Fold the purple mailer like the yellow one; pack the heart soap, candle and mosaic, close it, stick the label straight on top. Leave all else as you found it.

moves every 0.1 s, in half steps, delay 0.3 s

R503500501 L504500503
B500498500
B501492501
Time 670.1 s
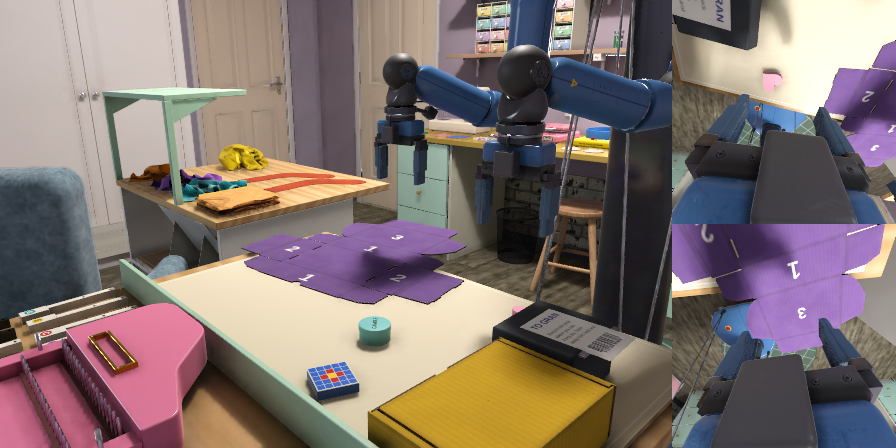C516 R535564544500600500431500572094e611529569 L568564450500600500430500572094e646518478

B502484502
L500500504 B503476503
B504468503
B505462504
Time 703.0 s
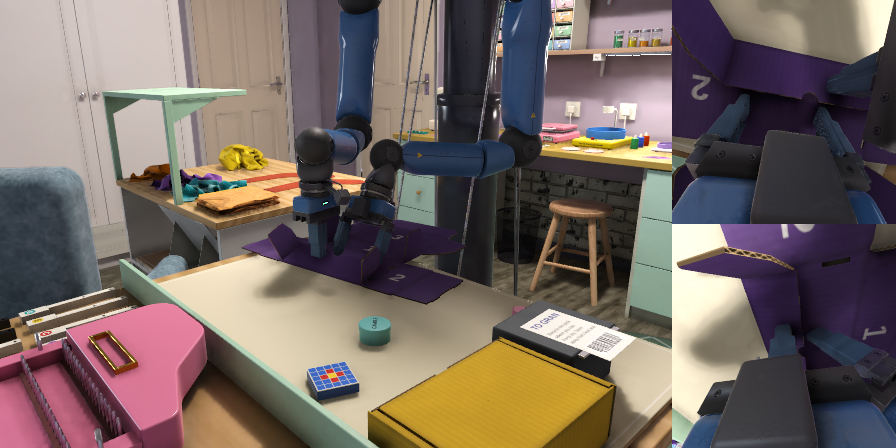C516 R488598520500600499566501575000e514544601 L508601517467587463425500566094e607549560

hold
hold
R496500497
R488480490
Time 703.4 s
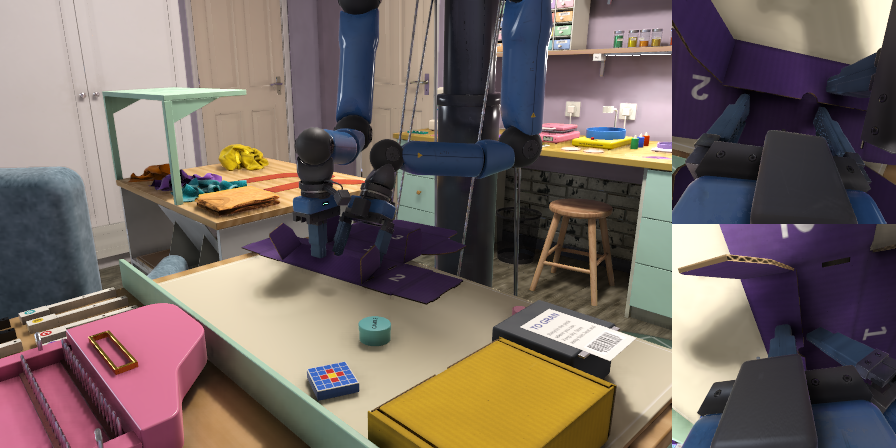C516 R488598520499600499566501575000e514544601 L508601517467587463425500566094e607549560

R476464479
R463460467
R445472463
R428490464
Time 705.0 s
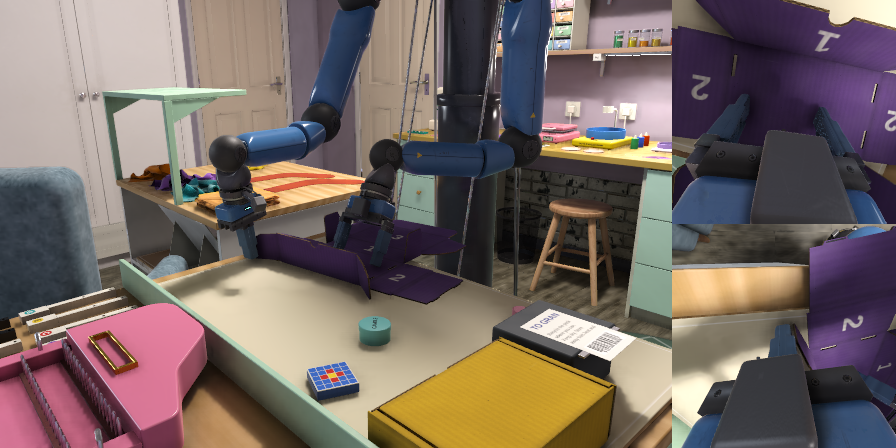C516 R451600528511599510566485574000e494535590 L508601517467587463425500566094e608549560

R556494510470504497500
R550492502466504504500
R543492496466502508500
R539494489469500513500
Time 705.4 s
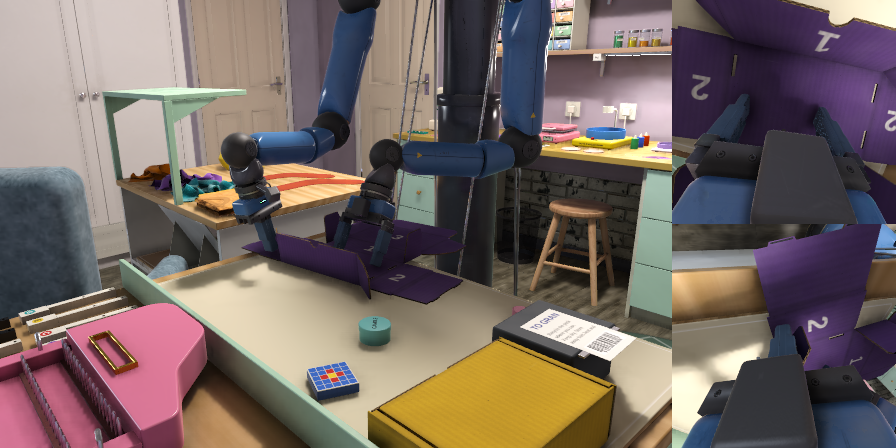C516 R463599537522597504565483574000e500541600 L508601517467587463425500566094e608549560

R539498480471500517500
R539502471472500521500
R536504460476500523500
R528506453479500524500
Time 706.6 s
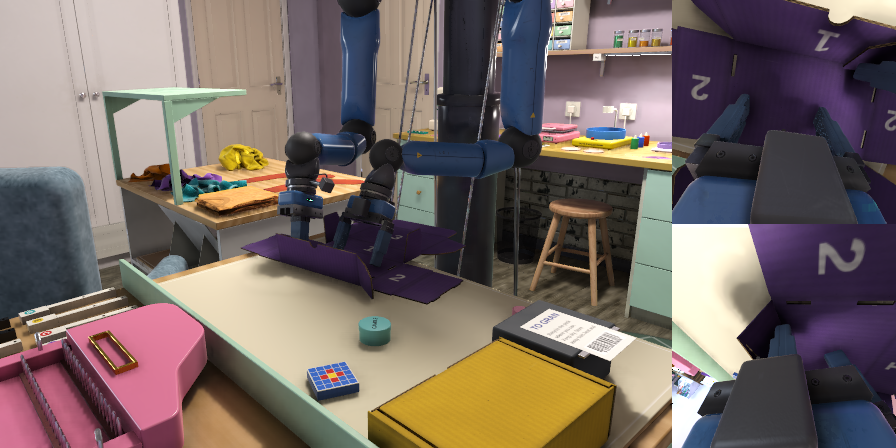C516 R478598521494591460563535570000e518549620 L507601517467587463425500566094e607549560

R475504548
R466502544
R464500536501500502500
R470500529
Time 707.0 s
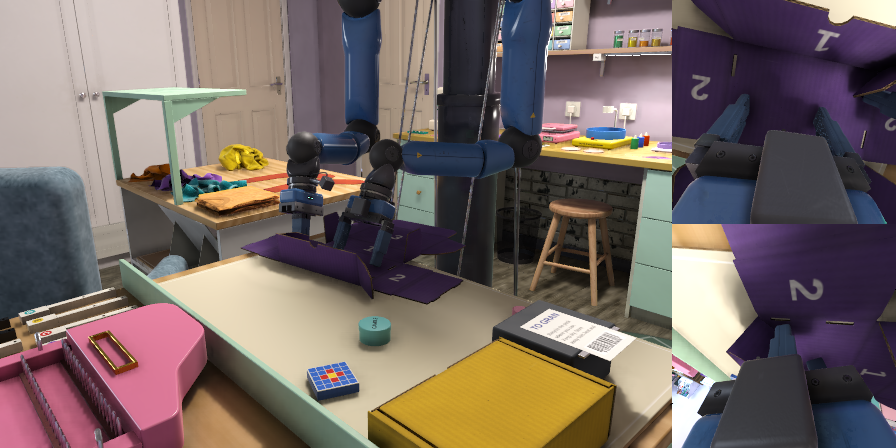C516 R478599530494591460563535570000e521549627 L507601517467587463425500566094e607549560

R482502518
hold
R500502500
hold
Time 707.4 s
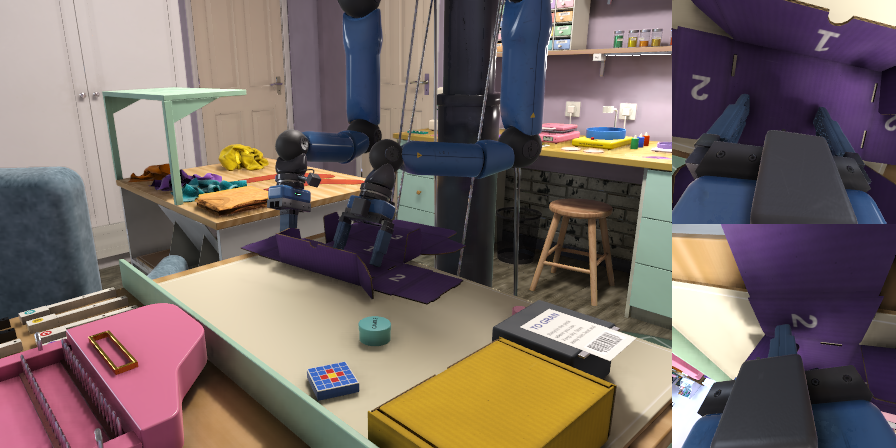C516 R470599538493591460563535570000e522550630 L507601517467587463425500566094e607549560

hold
R501502502 L504514503
R501492502e482490473 L504504503e475490495
R501476502e482472473 L504488503e475474495
R501462502e482460473 L502468504e475462495
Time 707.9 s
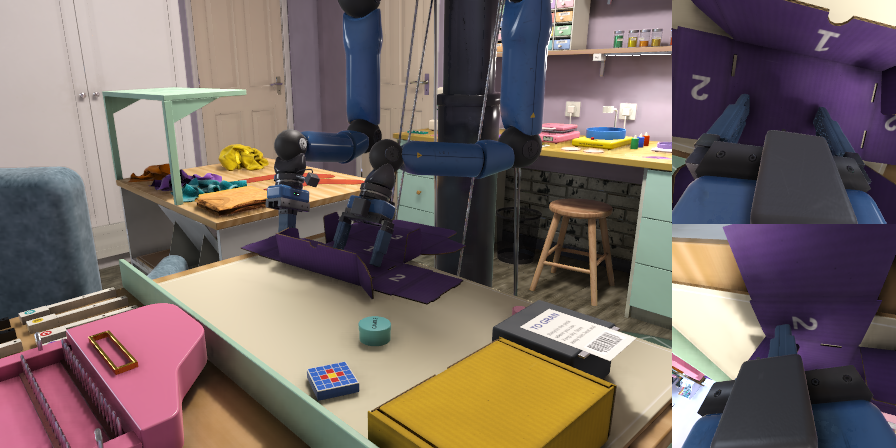C516 R470599539493592460563535570000e522550630 L507601517467587463425500566094e607549560

R504456503e480458474 L502456504e474458493
R504458503e480458474 L502456504e474460493
R503468501e480458474 L502468504e472460494
R501486502e480474474 L502486504e472476494
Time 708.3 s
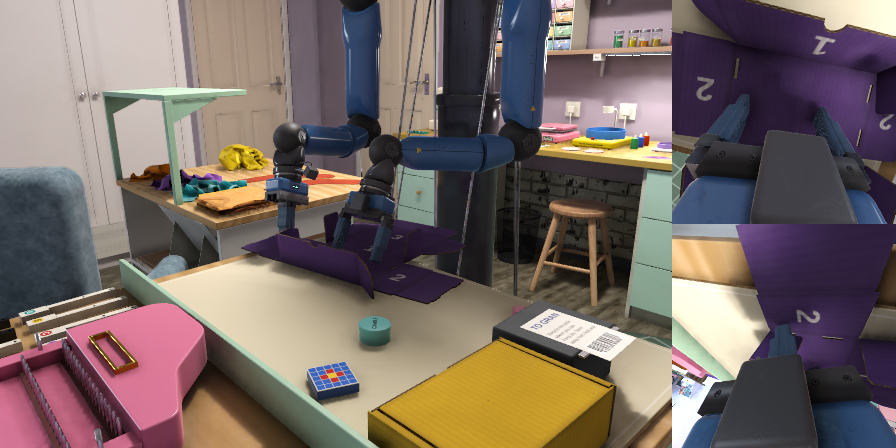C516 R469593538493592460563535570000e523545630 L508597517468587463425500566094e608545560

hold
hold
hold
hold
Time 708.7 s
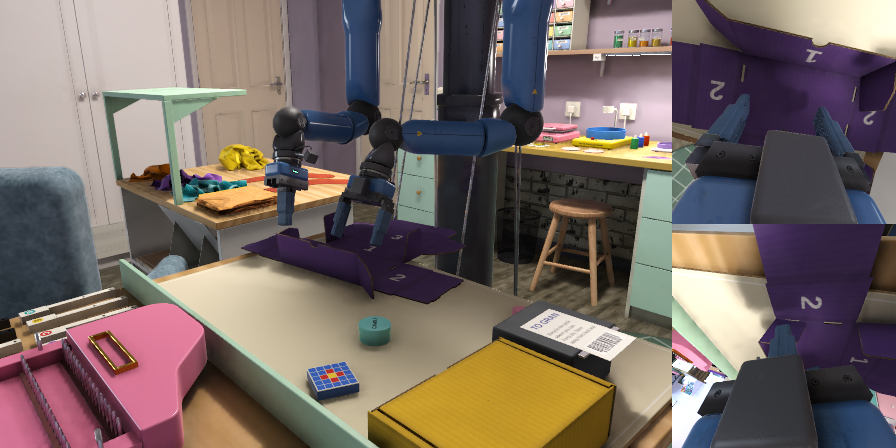C516 R469586539493592460563535570000e523537630 L508590517468587464425500566094e608537560

R513480500502500495500
R527462495506498490540 L504498498500500500460
R548468476511498486540 L507488479503500496460
R569486454512498480540 L513478455506500495460
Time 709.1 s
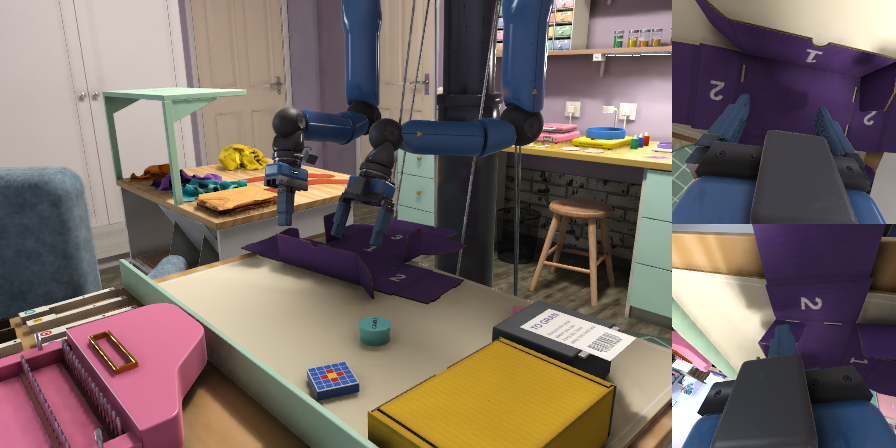C516 R469586539493592460563535570000e523537630 L508590517468587464425500566094e608537560

R573512445513498478540 L521466431510500493500
R566534449513498478540 L524458414511500490460
R546558463512498480540 L519460408510500488460
R528574479510498484540 L509470406510500488460
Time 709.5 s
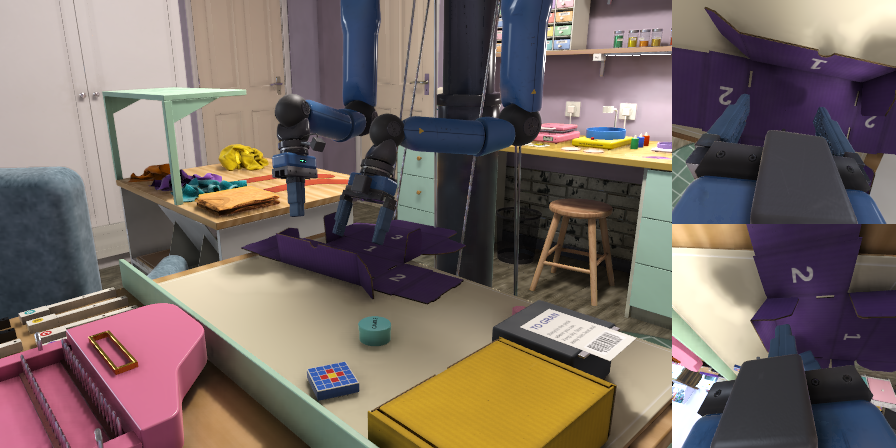C516 R477580535501594466565525572000e519537625 L509588514469588465425500566093e606537560

R517564489507500487536 L489490407512500487460
R511544495504500491500 L475510410513500489469
R505532497502500495500 L473526420509498491500
R504526500501500497500 L478538435505498493500
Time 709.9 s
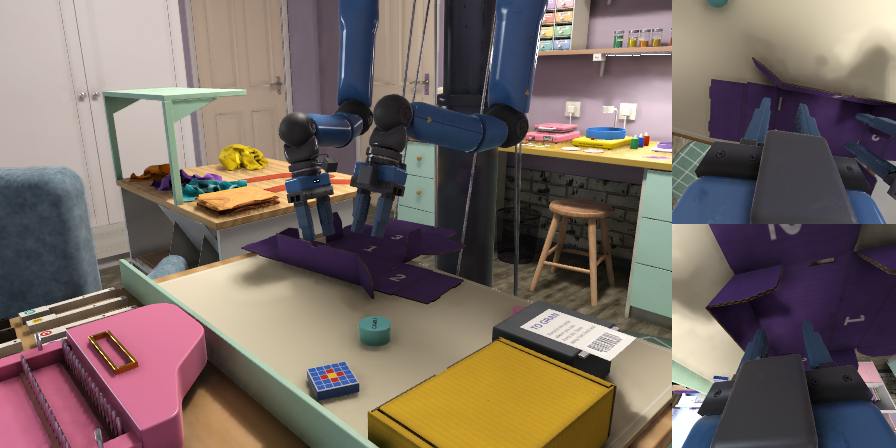C516 R490592524518595476566506575058e515535614 L513578492476594474425500567031e595536554

R505524502 L494552461503500496500
R504522503 L514562488
R502514504500500500500 L538556512
L553540529
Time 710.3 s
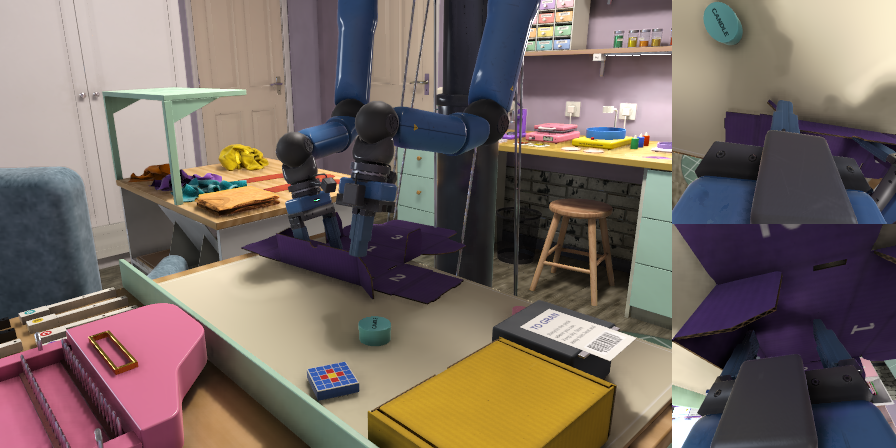C516 R491600523523595479566500575080e514534611 L507584473484597481425500566000e580532539

L552524546501500502500
L549524563506502504500
L537526573511504508500
L522526579513506513500
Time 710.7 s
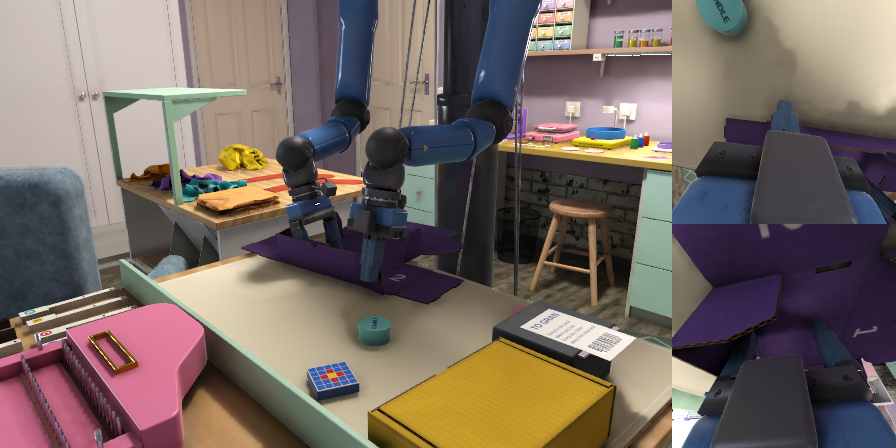C516 R491601522523595479566500575080e513534610 L513593473483597481425500566000e585533542

L500524576509508518500
L480520571505506520500
L457518557499504516500
L441514539493502513500
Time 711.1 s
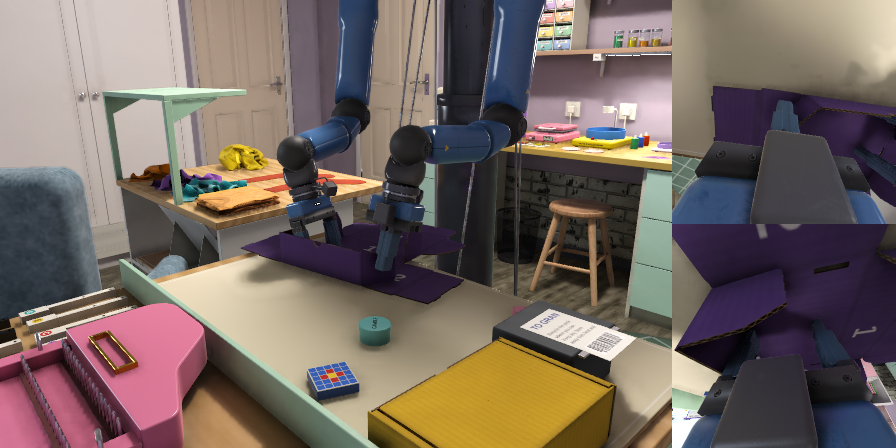C516 R491601523523595479566500575078e513534610 L520594488475596489427489567000e596536552

L438512515
L445510496
L465506493
L493504499
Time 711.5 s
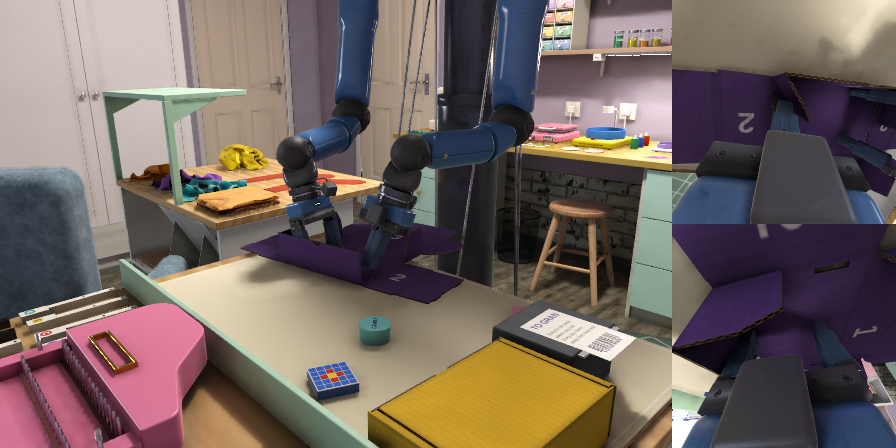C516 R491601523523595479566500575079e513534610 L512597500463592489431481570000e600537557

L523504506
L544506507
L554508495
L557504480498500501500
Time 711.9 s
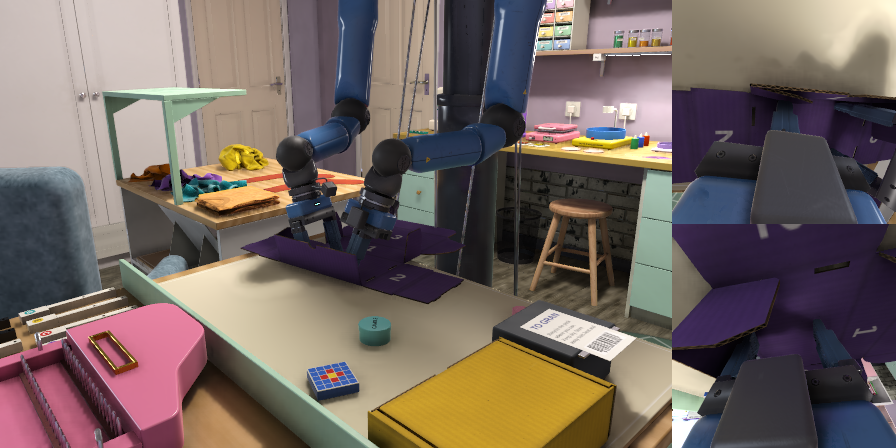C516 R491601523523595479566500575079e513534610 L504599499462592489431480570000e595536553

L553494467496500500500
L542482459492498502500
L520462463484496504500
L499444471476492505500
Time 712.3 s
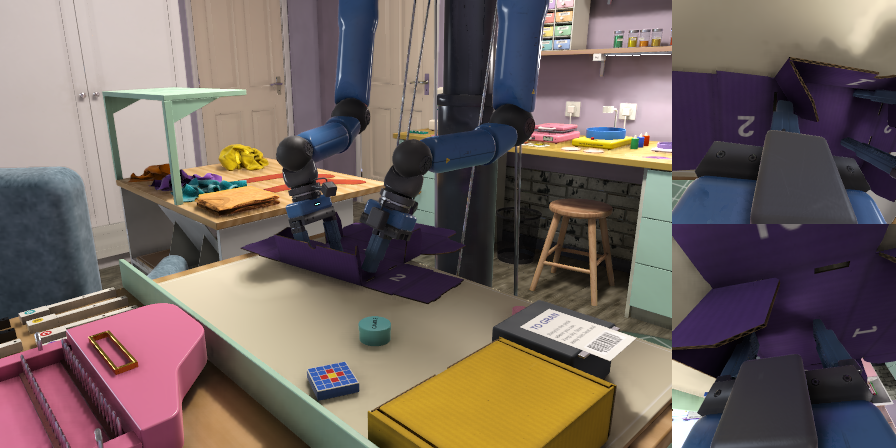C516 R491601523523595479566500575079e513534610 L515599498462592488431480570000e602537558

L485436479470492506500
L479438484468492507500
L464460500470490506500
L458490519471492505500
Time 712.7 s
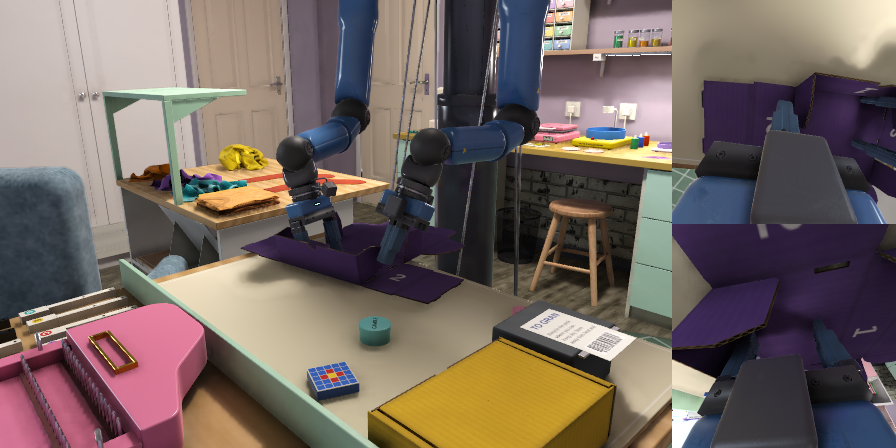C516 R491601523523595479566500575079e513534610 L520590490460588476430487570000e605537561

L481512530482496504500
L513526534
L528528533
L530522534498500501540
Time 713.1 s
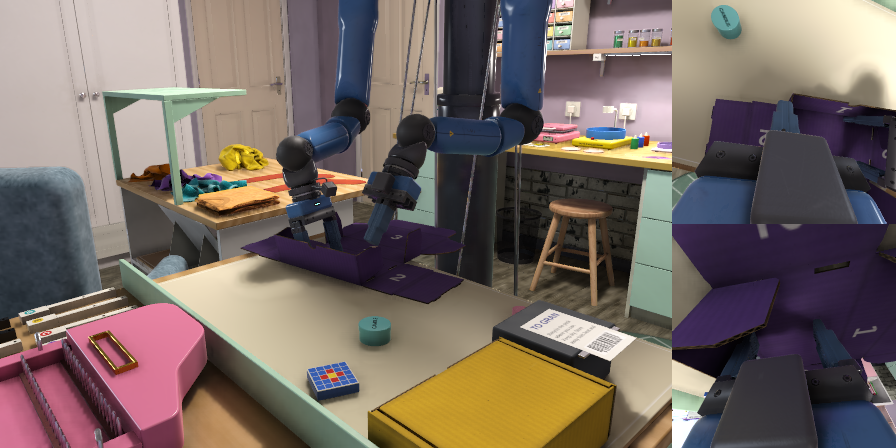C516 R491601523523595479566500575079e513534610 L514581489458580456426498567000e608537562

L530502534494500505540
L532482538489500510540
L543472550483500515540
L553472561479500520535
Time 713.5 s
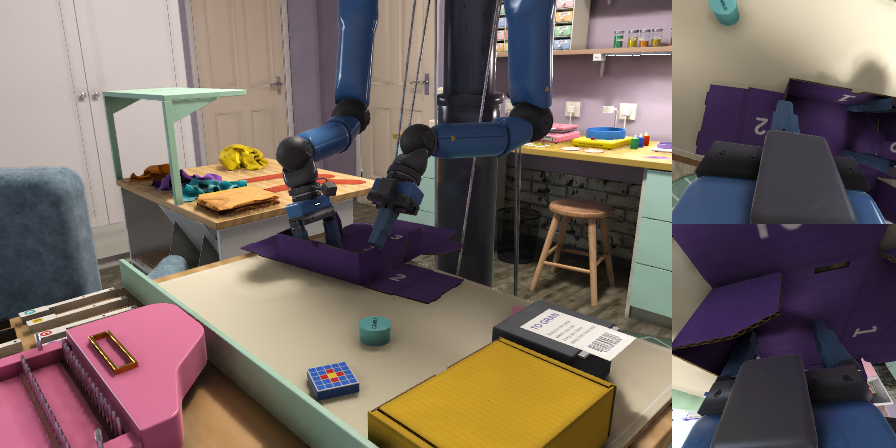C516 R491601523523595479566500575079e513534610 L517586497457576451425500566000e616536566

L558488567477500521500
L556506572478500518500
L547520563481500516500
L536524549487500513500
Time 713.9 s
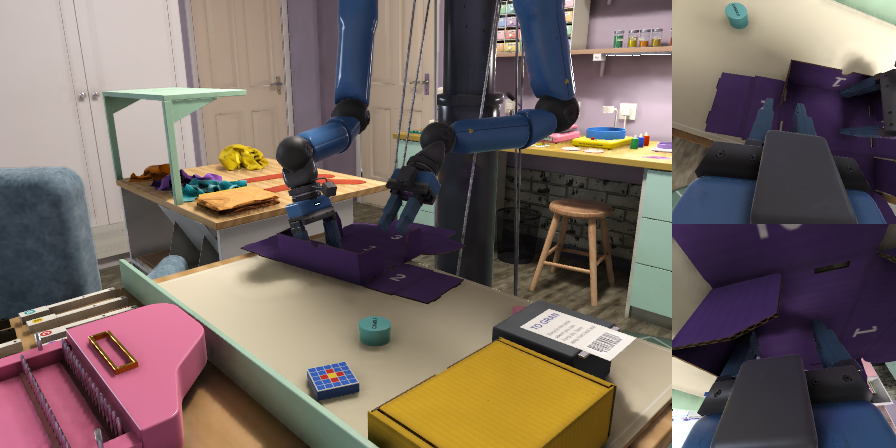C516 R491601523524595479566500575079e513534610 L527579507449564443425500566038e634531570

L518518531492500506500
L505510515
L502506508500500500500
hold
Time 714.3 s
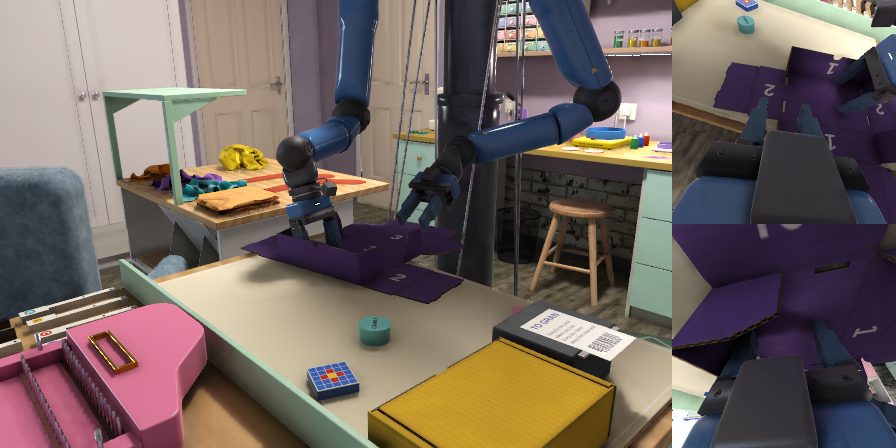C516 R491601523523595479566500575079e513534610 L538581519442548434425500566044e649525557

hold
L494518501
L487532497
L487538496500498500500
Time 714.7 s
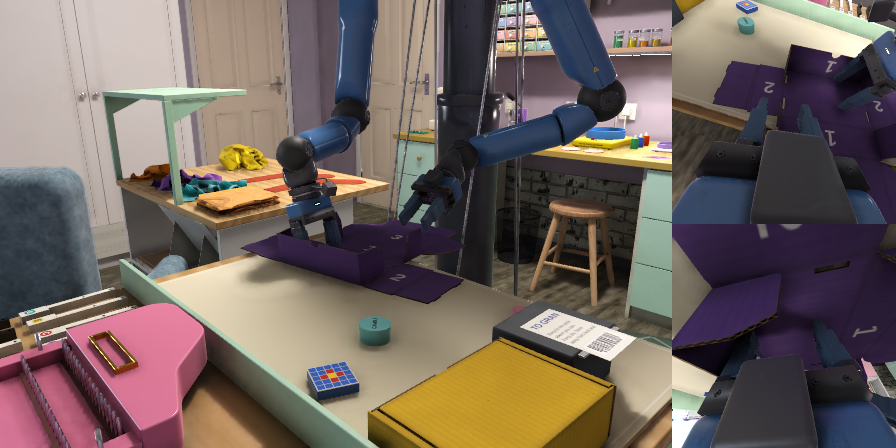C516 R491601523523595479566500575079e513534610 L538582520441547434425500566044e649524554

L486540494
L486538494
L487534496
L493522499
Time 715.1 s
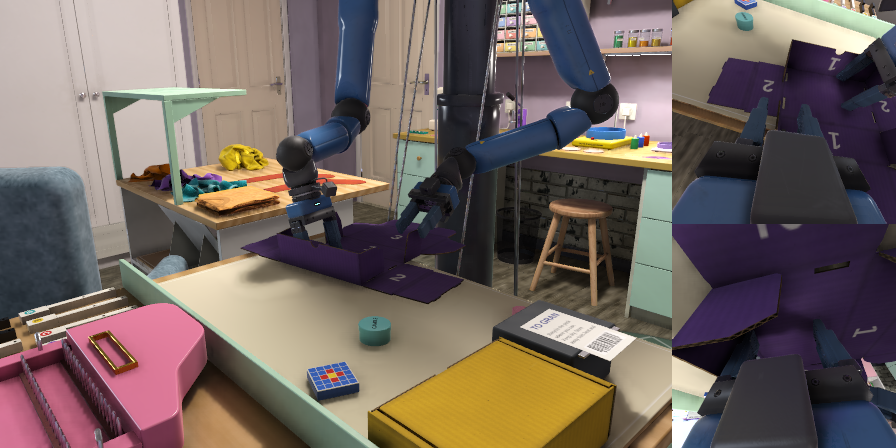C516 R491601523523595479566500575079e513534610 L536587518442547433425500566044e646527557

hold
hold
L501506506502500499460
L501506506502498499460
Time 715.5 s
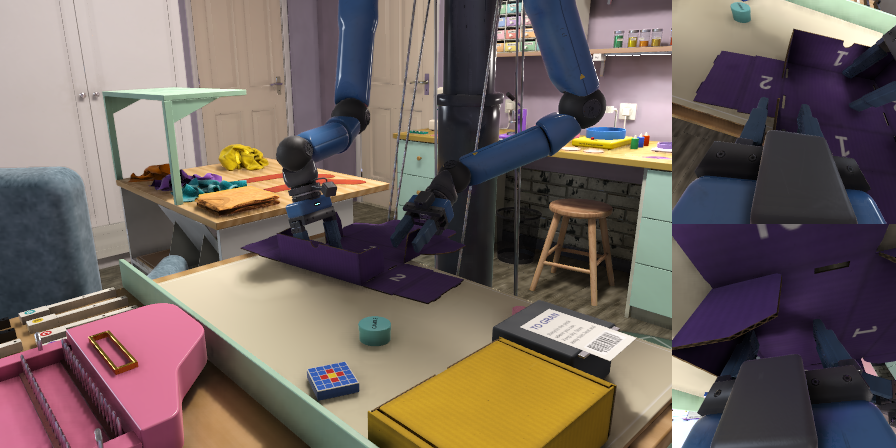C516 R491601523523595479566500575079e513534610 L533593516442546433425500566044e641529560

L500504504500498500460
L500504504
L501504506500500500460
hold
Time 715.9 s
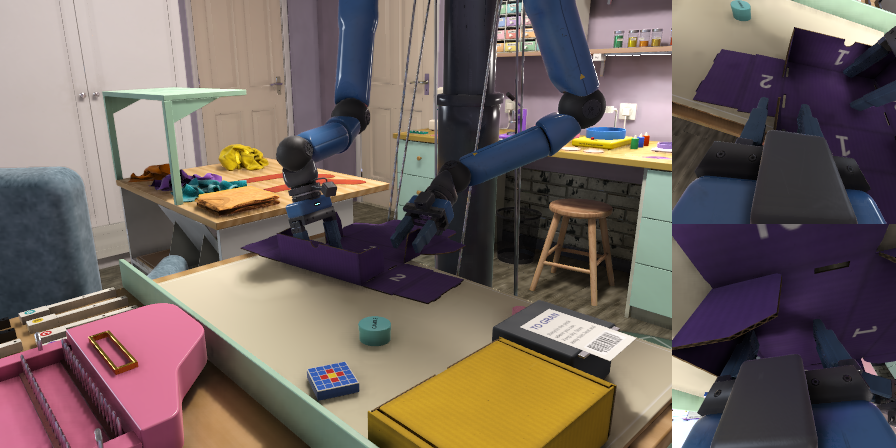C516 R491601523523595479566500575079e513534610 L534593517442547433424500565044e641529560

L500504504
hold
L500504504501500497500
L498504501507500492500
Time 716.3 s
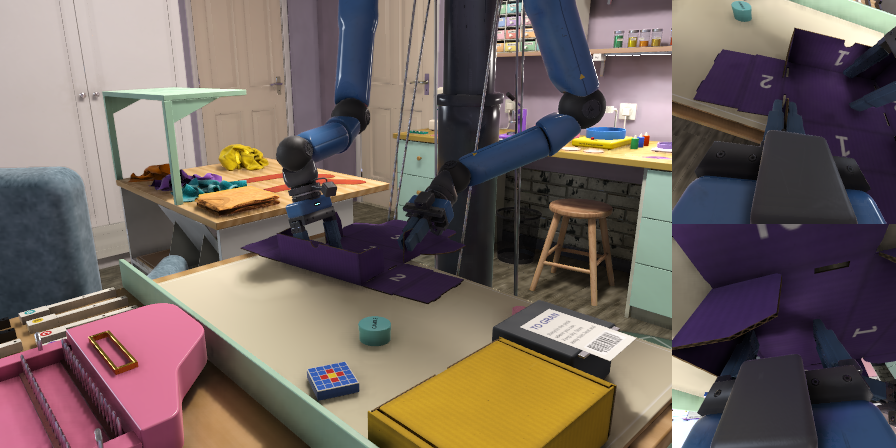C516 R491601523523595479566500575079e513534610 L534593517442547433424500565007e641529560

L497504499516498487500
L495506498521498483500
L493506495525498478500
L492506493527498478500
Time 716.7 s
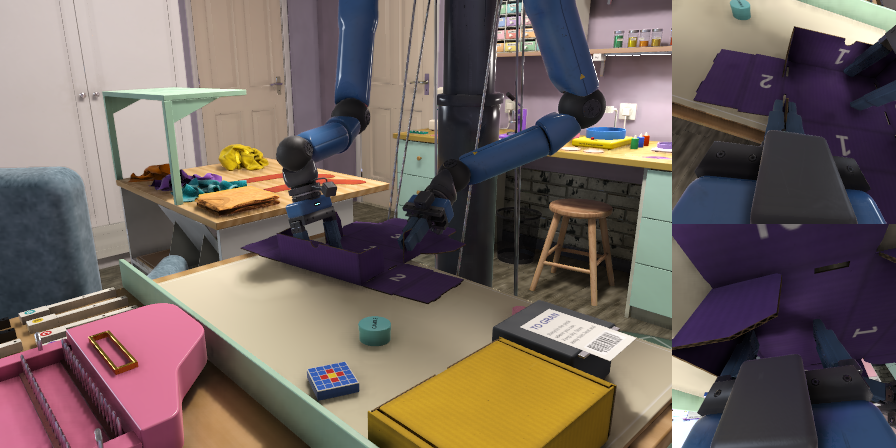C516 R491601523523595479566500575079e513534610 L533593516442548434425500566006e641529561

L492506493526498476500
L492506493528498475500
L492508493528498475500
L493508495528498475500
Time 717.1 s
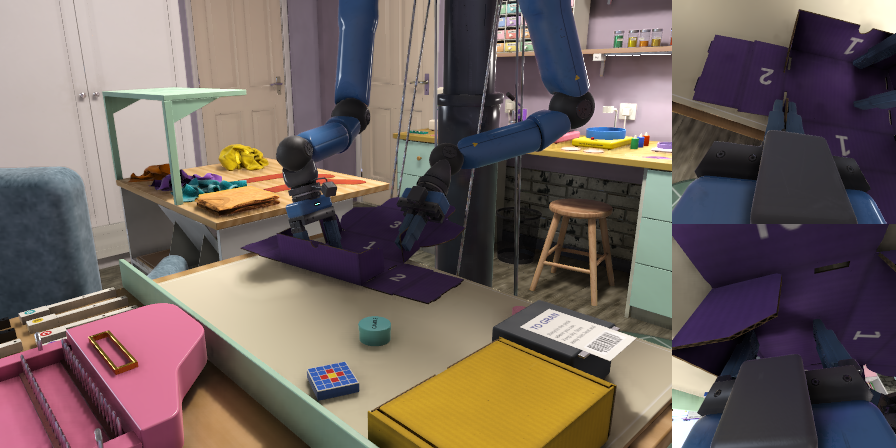C516 R491601523523595479566500575080e513534610 L532593515452569446425500566006e637530567

L493508495528498475500
L493508495528500475500
L493510495528500475500
L493510495528498475500
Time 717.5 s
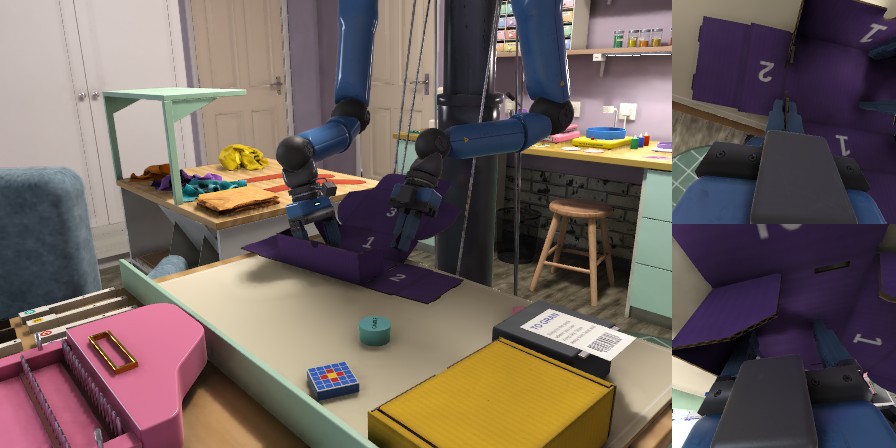C516 R491601523523595479566500575080e513534610 L530594513465584460425500566006e626534568

L493510495528498475500
L493510495528498475500
L496512496528498475500
L496512496526498476500
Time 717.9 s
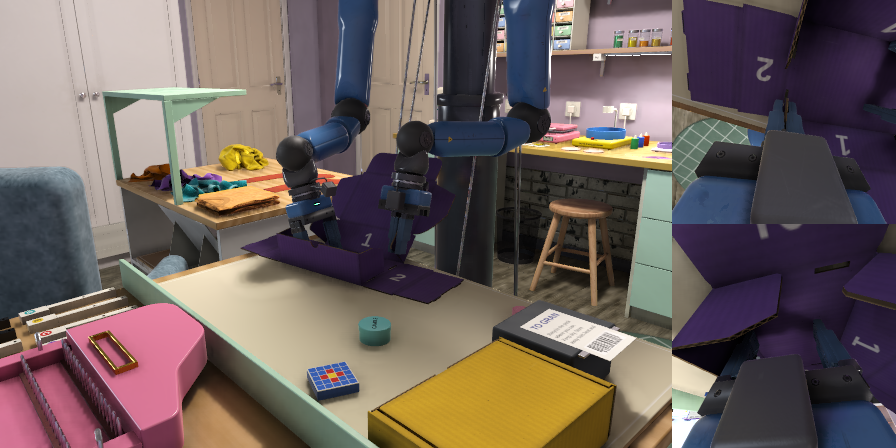C516 R491601523523595479566500575080e513534610 L529595511484597482425500566006e611536563

R504508503 L496512497526500476500
R504486507494498496500 L496512497528500475500
R504458512485498492500 L496514497528498475500
R501426515477496489500 L497514499526498476500
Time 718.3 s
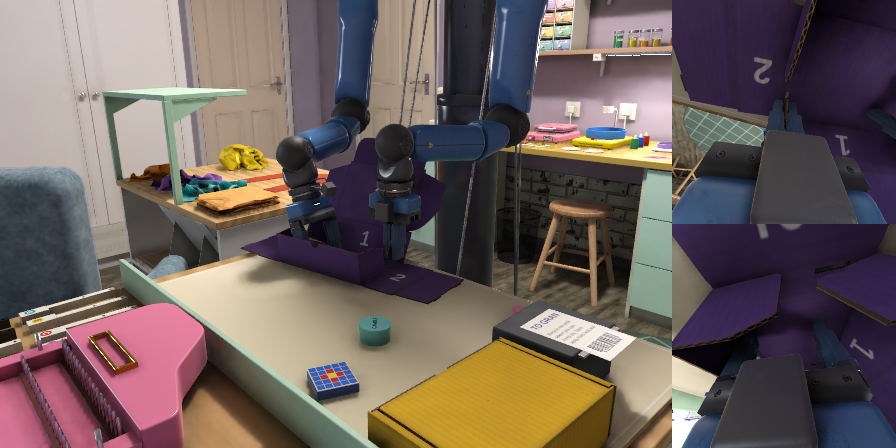C516 R491601523523595479566500575080e513534610 L527597510502600503425500566006e596537555

R497408521473496487464 L500514500524500477500
R475414530473496487500 L501514502518500482500
R453426539472496485500 L504512503511500490500
R442434545472496485500 L504510503504500496500
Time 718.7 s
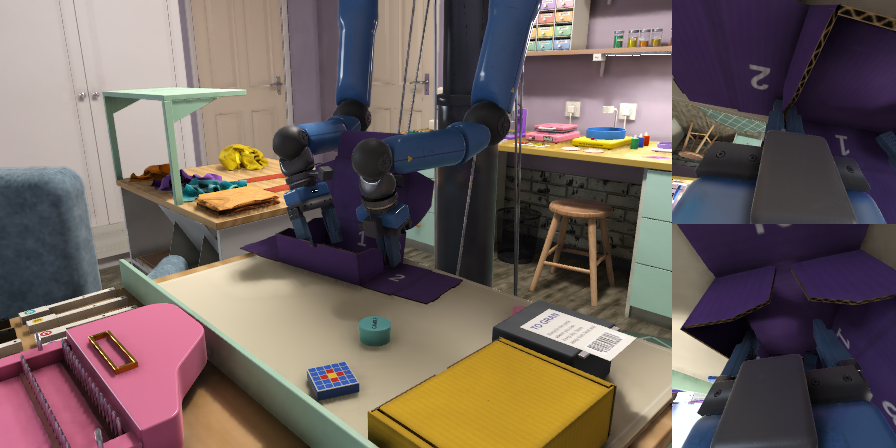C516 R491592524528591470565504576080e515536616 L526600508520595524424500565006e582533544

R442438549473496487500
R454434556475496486500
R471428564475496486500
R490426565477496485500
